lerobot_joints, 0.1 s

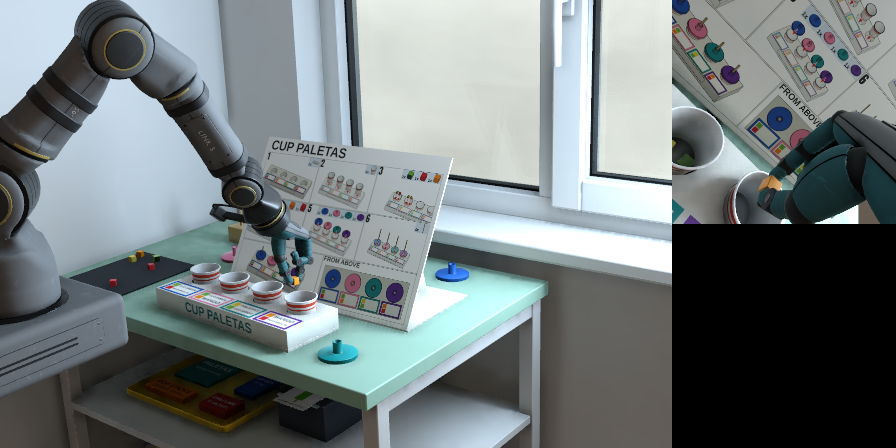R joints 44 36 27 116 25 -4 -49, 507 -112 95, 0 0 -100, 100 -5 0, 3, tips 13 28 104, 13 49 106, 5 37 59. Torso joints 569. Base. Camera -589 -1165 640, 72 63 -29, 64 -76 -6
{"j1.pos": 43.5, "j2.pos": 36.4, "j3.pos": 26.8, "j4.pos": 115.8, "j5.pos": 24.9, "j6.pos": -4.3, "j7.pos": -48.9, "grip.pos": 3, "thumb_x.pos": 12.5, "thumb_y.pos": 27.5, "thumb_z.pos": 103.9, "index_x.pos": 13.2, "index_y.pos": 48.6, "index_z.pos": 105.6, "middle_x.pos": 5.4, "middle_y.pos": 37.0, "middle_z.pos": 58.7, "t1.pos": 568.8, "forward.pos": 0.0, "left.pos": 0.0, "turn_left.pos": 0.0}

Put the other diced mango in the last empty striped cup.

{"j1.pos": 44.5, "j2.pos": 40.3, "j3.pos": 27.7, "j4.pos": 114.9, "j5.pos": 23.3, "j6.pos": -6.9, "j7.pos": -49.4, "grip.pos": 0, "thumb_x.pos": 12.6, "thumb_y.pos": 30.1, "thumb_z.pos": 103.5, "index_x.pos": 13.4, "index_y.pos": 45.6, "index_z.pos": 104.8, "middle_x.pos": 5.3, "middle_y.pos": 36.9, "middle_z.pos": 58.5, "t1.pos": 568.8, "forward.pos": 0.0, "left.pos": 0.1, "turn_left.pos": 0.0}
